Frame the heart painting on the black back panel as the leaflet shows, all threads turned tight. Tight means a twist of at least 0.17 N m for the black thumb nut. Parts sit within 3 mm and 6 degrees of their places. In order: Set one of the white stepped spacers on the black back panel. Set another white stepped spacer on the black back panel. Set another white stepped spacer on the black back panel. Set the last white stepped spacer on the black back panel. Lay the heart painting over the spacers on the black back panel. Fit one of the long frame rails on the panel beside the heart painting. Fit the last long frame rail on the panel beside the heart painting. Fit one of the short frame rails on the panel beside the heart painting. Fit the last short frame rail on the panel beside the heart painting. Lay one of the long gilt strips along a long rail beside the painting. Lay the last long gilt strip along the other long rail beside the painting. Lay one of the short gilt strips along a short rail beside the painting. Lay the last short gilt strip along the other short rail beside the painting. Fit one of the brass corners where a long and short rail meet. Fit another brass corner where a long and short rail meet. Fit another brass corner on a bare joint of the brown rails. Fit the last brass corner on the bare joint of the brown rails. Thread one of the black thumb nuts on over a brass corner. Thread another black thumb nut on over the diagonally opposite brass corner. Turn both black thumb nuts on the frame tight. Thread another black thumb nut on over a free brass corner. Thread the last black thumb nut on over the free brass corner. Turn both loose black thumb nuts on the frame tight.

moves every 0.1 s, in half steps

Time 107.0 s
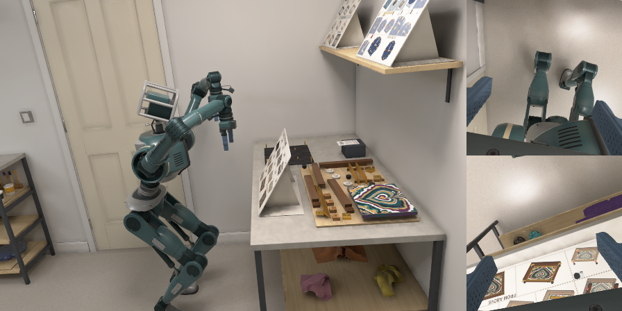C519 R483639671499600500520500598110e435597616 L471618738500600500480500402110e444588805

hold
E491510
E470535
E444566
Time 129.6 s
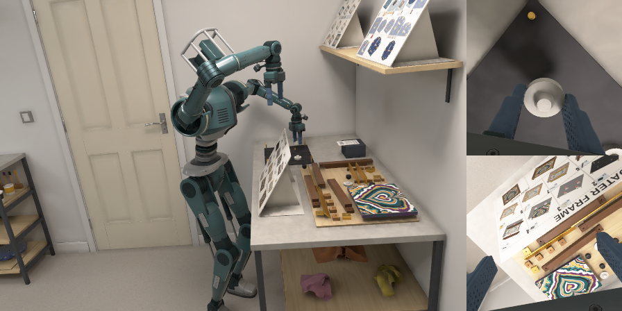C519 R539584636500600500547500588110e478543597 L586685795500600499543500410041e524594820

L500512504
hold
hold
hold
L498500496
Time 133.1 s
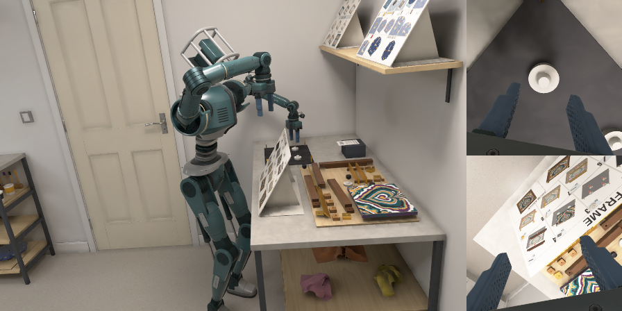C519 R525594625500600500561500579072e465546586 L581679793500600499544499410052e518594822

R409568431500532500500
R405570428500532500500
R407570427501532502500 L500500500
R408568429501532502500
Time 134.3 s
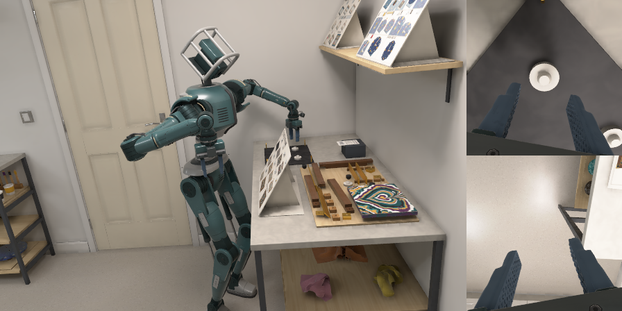C519 R466640580501600501598499519054e396603585 L581679793499600499544499410052e518594822

R403568424497532504500e419504574
R405568424499532503500e439508569
R407570423498534501500
R406570425498534501500
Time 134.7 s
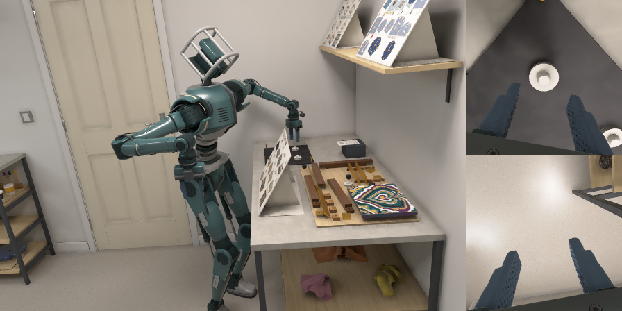C519 R446654565500600501600500495054e382605600 L581679793499600499544499410052e518593822

R404570426498532501500e477510537
R405570424498532501500e484514529 L500500500
R408570424498532501500e491514518
R413564430498530501500e498510508
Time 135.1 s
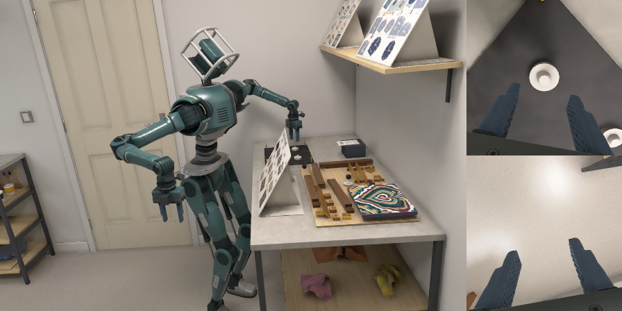C519 R426669551500600501596501472054e378608607 L581679793499600499544499410052e518594822

R422556437498526501500e504510498
R436546448498522501500e507506492
R453534459498516501500e508504489
R473518474498508501500
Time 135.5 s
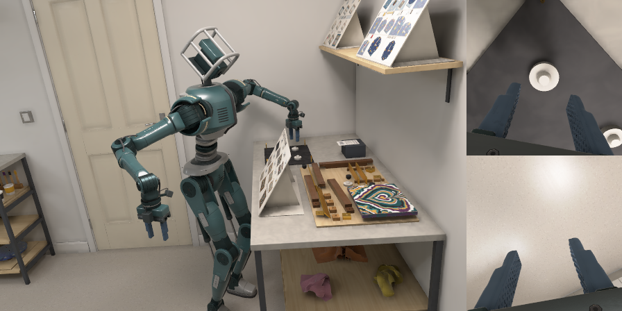C519 R414678541500600501591501458054e379609606 L581679793499600499544499410052e518594822

hold
R499500498
hold
hold
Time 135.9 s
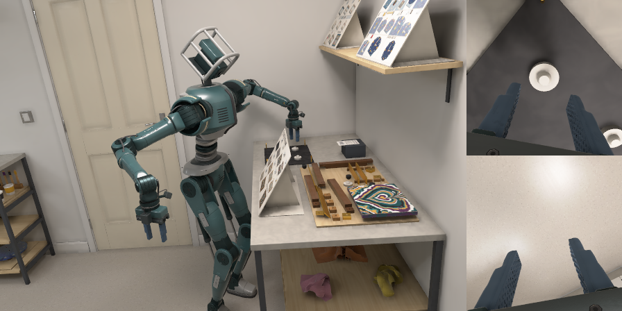C519 R413679541500600501591501458054e380609605 L581679793499600499544499410052e518594822

B499500503
B499499509
B499498516
B499497523
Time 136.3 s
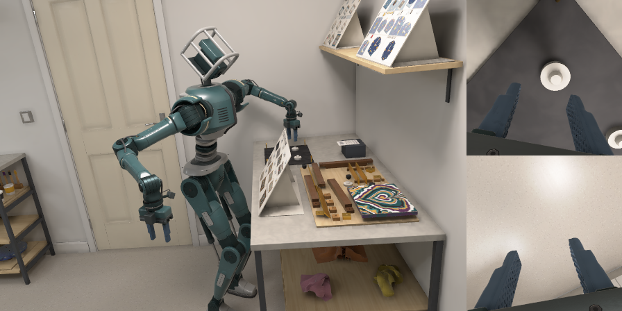C519 R418679539499600500592501461054e382609603 L578679797499600499547499412052e514594823

B498497529
B497496535
B497495541
B497495547
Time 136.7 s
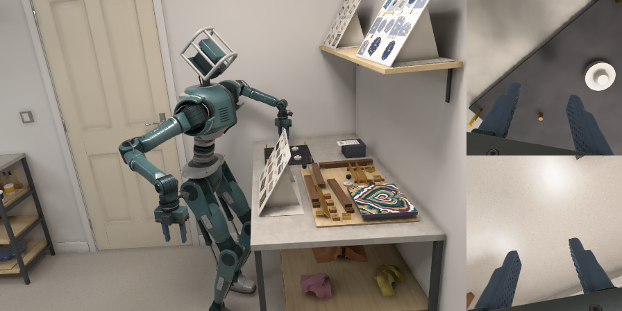C519 R434679535499600500596501471054e390609595 L565679808500600499556499417052e500594827

B497494553
B496493559
B496493563
B496493567
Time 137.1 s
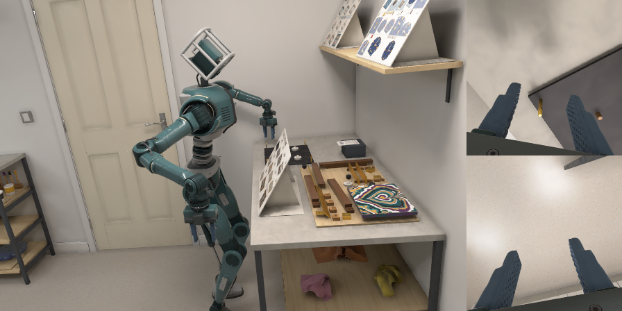C519 R461679531499600500599501488054e407609583 L542679823500600499570499429052e476594830

B496492571
B495491575
B495491578
B495491580
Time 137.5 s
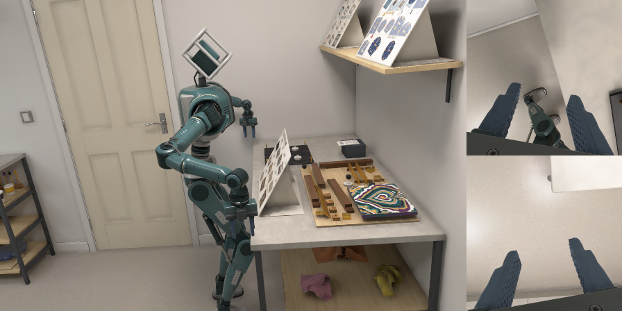C519 R496679533499600500599501511054e431609572 L509679836500600499584499446052e444594829

B495491583
B495490585
B495490586
B494490586
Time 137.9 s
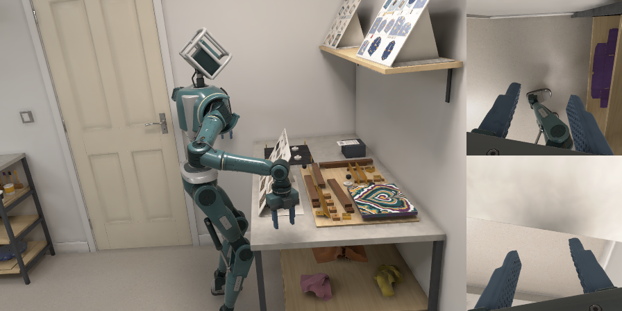C519 R534679545499600500594501535054e460609566 L471679841501600499595499469052e410594818

B494490587
B495490587
B495490586
B495491584
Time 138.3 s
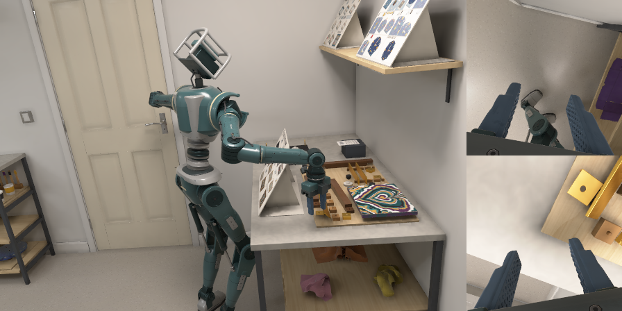C519 R568679567499600500581501558054e491609568 L431679837501600499600499494052e378594799

B495491582
B495491580
B495491578
B495491574
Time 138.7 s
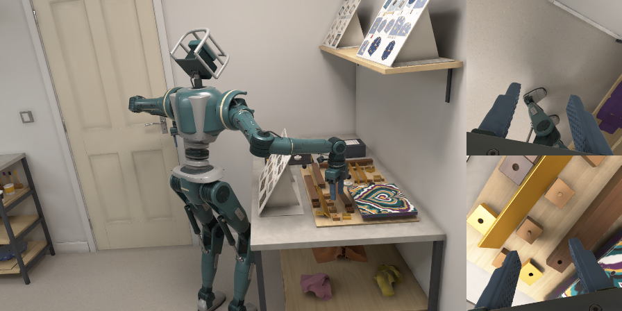C519 R593679593499600500566501576054e518609577 L397679824501600499598499517052e354594774

B495492570
B496493566
B496493562
B497493557
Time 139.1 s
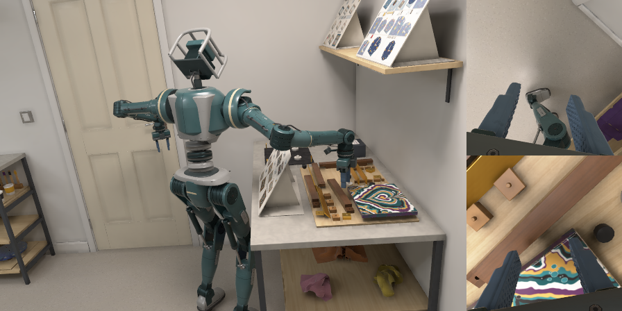C519 R608679619499600499550501587054e539609589 L372679808501600499593499536052e338594750

B497494551
B497495546
B497496540
B498497534
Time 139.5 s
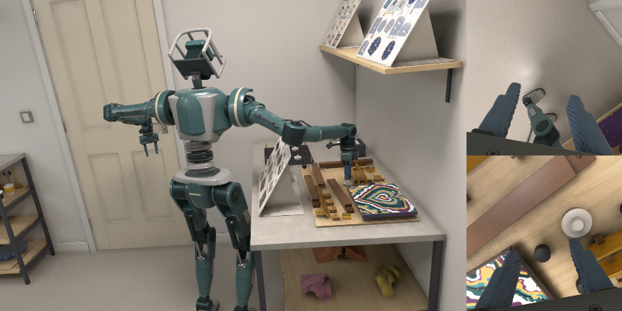C519 R616679637499600499538501592054e552609600 L357679794501600500588499548052e331594731

B498497527
B498497521
B499498514
B500499508
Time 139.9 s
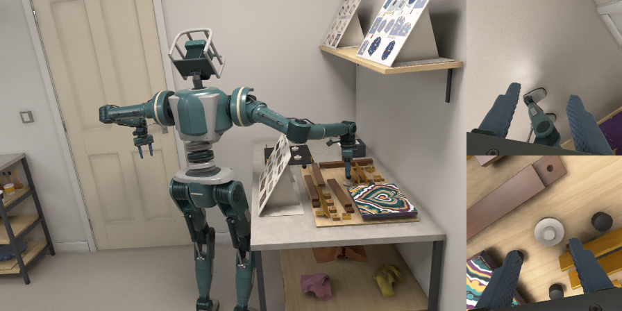C519 R618679646499600499533501594054e557609606 L351679788501600500585499553052e328594722

hold
hold
hold
hold
hold
